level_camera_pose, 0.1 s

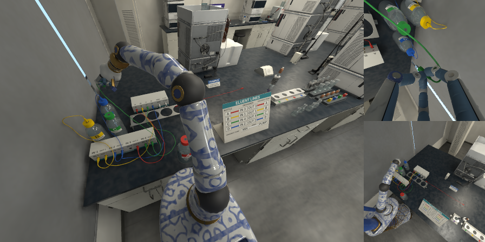R -405 341 559, -74 65 20, -66 -75 0, 1, tips 0 -4 138, 10 2 143, -11 3 142. Base. Camera 796, 0 75 66, 100 0 0
R399585390426565520434425500001t500500500i500500500m500500500 B500500500

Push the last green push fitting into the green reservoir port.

R391593389421560509440420506019t500514491i469486473m530486475
